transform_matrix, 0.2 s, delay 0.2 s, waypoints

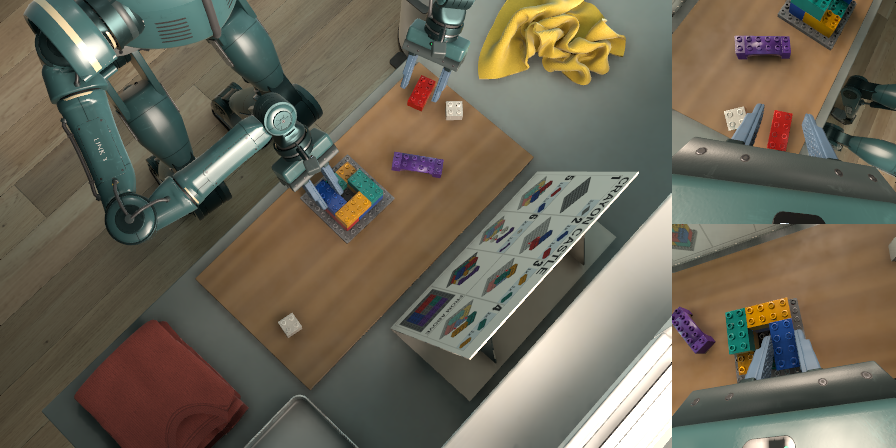R 480 -28 60, 60 3 -80, 3 -100 -1, 30. L 444 246 74, 19 -52 -83, -94 -35 0, 54. Base. Camera 951 -405 1711, -24 20 -95, 68 74 -2
right matrix: 0.799 0.035 0.601 0.480 0.025 -0.999 0.025 -0.028 0.601 -0.006 -0.799 0.060; gripper: 0.030
left matrix: 0.295 -0.936 0.194 0.444 -0.779 -0.353 -0.519 0.246 0.554 0.002 -0.833 0.074; gripper: 0.054
base: 0.000 0.000 0.000

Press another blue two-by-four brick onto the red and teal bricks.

right matrix: 0.803 0.032 0.595 0.480 0.025 -0.999 0.019 -0.027 0.595 0.000 -0.804 0.039; gripper: 0.020
left matrix: 0.296 -0.936 0.193 0.444 -0.779 -0.353 -0.519 0.246 0.553 0.003 -0.833 0.074
